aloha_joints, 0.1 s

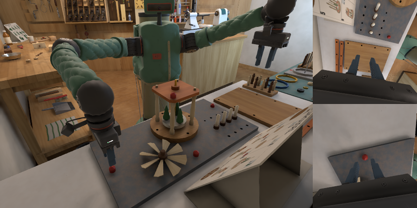R joints 103 38 -107 63 -77 87 -88, 993 -387 881, 0 1 -100, -93 -36 0, 35. L joints 124 43 -110 92 114 -93 -24, 816 251 1070, 0 0 -100, -94 -35 0, 31. Torso joints 472. Camera 1395 -320 1287, -85 18 -50, 22 98 -2
[2.158, 0.742, -1.921, 1.599, 1.986, -1.618, -0.416, 0.28, 1.805, 0.667, -1.863, 1.102, -1.340, 1.515, -1.533, 0.32, 0.472]

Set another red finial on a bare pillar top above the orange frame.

[2.158, 0.742, -1.921, 1.599, 1.986, -1.618, -0.416, 0.28, 1.796, 0.669, -1.864, 1.103, -1.347, 1.502, -1.530, 0.32, 0.472]
